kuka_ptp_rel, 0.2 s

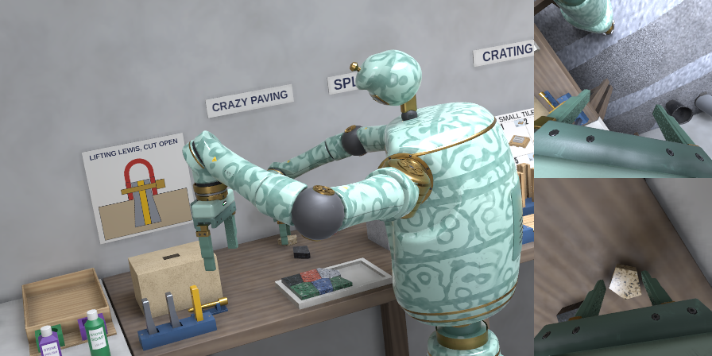R joints 90 43 -107 50 -104 82 -28, 589 -436 824, 0 -1 -100, 18 -98 1, 63. L joints 131 76 -101 106 154 -136 82, 416 422 1108, 0 0 -100, 0 100 0, 110. Torso joints 298. Base. Camera -194 1691 1608, 35 -90 -25, -94 -32 -14

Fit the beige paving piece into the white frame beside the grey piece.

R: PTP_REL {A1 0.09, A2 0.12, A3 -0.03, A4 0.29, A5 -0.06, A6 0.04, A7 0.16}
R: GRIP(23.0)
